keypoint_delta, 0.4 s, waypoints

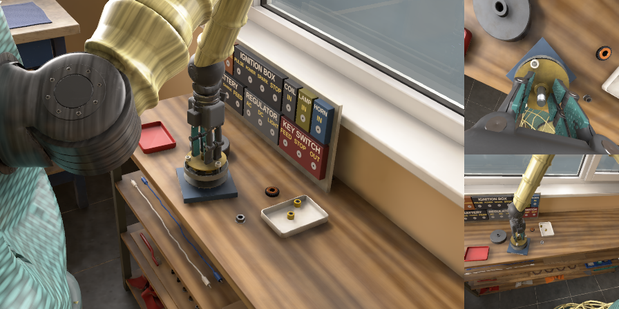R -46 789 1216, 0 100 0, 68 0 -73, 36. Base. Camera 898, 1 55 84, 100 -2 0

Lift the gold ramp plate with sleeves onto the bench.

R500501500525499474476499527 B500500500
